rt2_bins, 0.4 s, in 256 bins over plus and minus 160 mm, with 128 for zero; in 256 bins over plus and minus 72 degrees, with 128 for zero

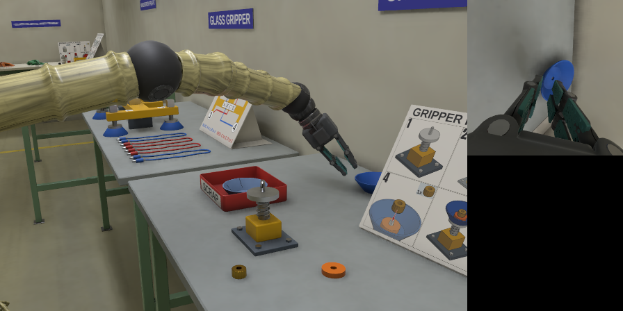R 1070 150 74, 59 -19 -79, 74 -26 62, 21. Camera 585 -1043 458, 14 95 -27, 99 -15 -3

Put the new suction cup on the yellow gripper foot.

0 135 128 116 128 128 128 207
